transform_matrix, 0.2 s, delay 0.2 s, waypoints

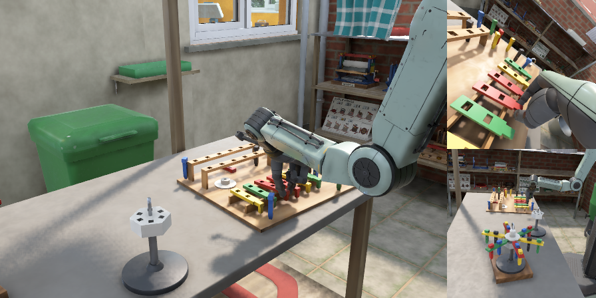R 575 -15 55, 0 0 -100, 24 -97 0, 0, tips 20 43 148, 22 72 150, 8 53 84, -14 48 74. Base. Camera -337 587 582, 86 -38 -34, -41 -91 -2
matrix: 0.972 0.235 0.000 0.575 0.235 -0.972 0.001 -0.015 0.001 -0.001 -1.000 0.055; gripper: 0.000; thumb: 0.020 0.043 0.148; index: 0.022 0.072 0.150; middle: 0.008 0.053 0.084; ring: -0.014 0.048 0.074
base: 0.000 0.000 0.000

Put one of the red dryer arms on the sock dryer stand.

matrix: 0.972 0.235 0.000 0.567 0.235 -0.972 0.001 0.005 0.000 -0.001 -1.000 0.120; gripper: 0.001; thumb: 0.022 0.061 0.141; index: 0.025 0.053 0.143; middle: 0.008 0.053 0.078; ring: -0.014 0.050 0.070
base: 0.000 0.000 0.001
